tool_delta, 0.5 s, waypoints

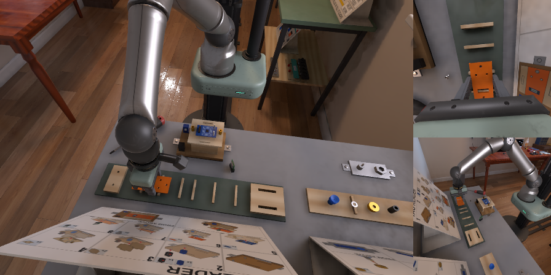R -127 574 267, 0 100 0, -13 0 -99, 47. Camera 1359, 2 80 59, 100 -3 0

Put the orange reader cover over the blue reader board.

R518479459500500500490
